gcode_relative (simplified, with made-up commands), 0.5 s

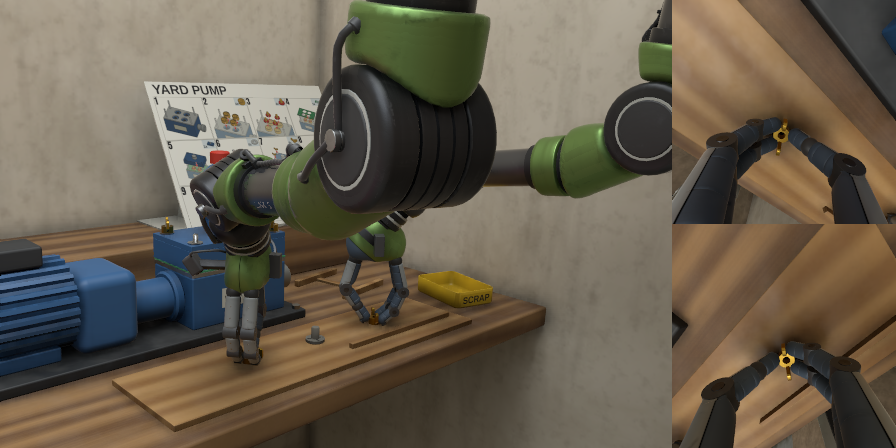R 490 -159 25, 0 0 -100, -64 -77 0, 9, tips 0 -13 146, 12 11 147, -12 14 147. L 489 78 26, 0 0 -100, 62 -78 0, 8, tips 0 13 146, 12 -12 147, -12 -13 147. Base. Camera -200 574 375, 71 -67 -21, -68 -73 3

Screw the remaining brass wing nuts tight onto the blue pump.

T1 G91 G1 X-0.8 Y0.2 Z82.7 A0.1 B0.0 C2.8 S0.0
T2 G91 G1 X-0.3 Y-0.6 Z53.9 A0.0 B0.1 C-6.3 S0.0
